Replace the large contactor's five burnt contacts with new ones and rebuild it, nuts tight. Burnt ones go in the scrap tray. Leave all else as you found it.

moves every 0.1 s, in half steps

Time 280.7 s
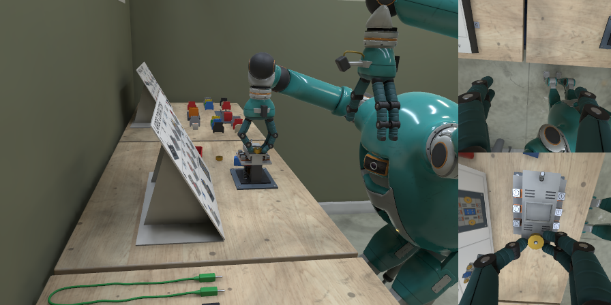C518 R525579504500600500593500536023t500480645i512521647m488519646e545538574 L573541430499600500485500599126t500575645i512426647m488426647e640506406

R501500498500382500500
R503500500500390500500t500499500
R500502500501432498500
Rm500501500
R500500500500496500500t500499500
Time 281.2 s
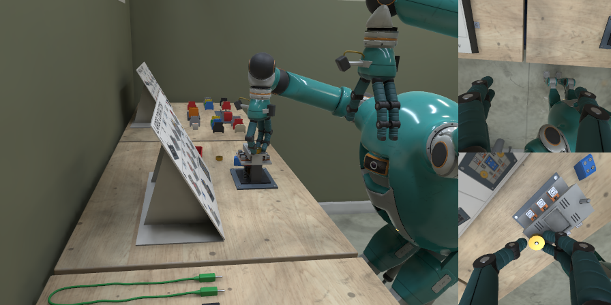C518 R525579503500600500554500584024t500479645i512521647m488520646e544540573 L573541430499600500485500599126t500575645i512426647m488426647e640506406

hold
hold
R500500500500502500500t500503500i500495499m500496500
R500500500500504500500i500494499
R500500500500512500500t500504500m500496500
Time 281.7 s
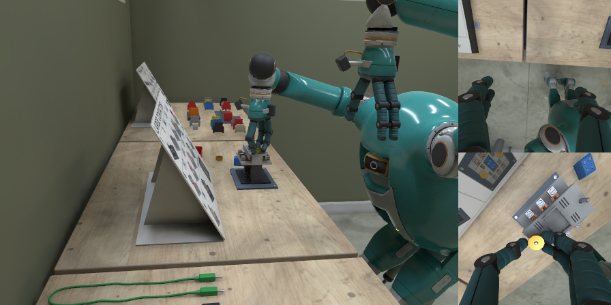C518 R525579504500600500556500583020t500481645i512519647m488518647e544540573 L573540430499600500485500599126t500575645i512426647m488426647e640506406

R500500500500524500500t500504501i500500499m500501500
R500500500500558500500t500502499i500497499m500497499e503490502
R500500500500594500500t500511496i500490497m500490497
R499500502500612500500t500519491i500483494m500484494
R499498502499616502500t500522489i500482493m500483493e505482504
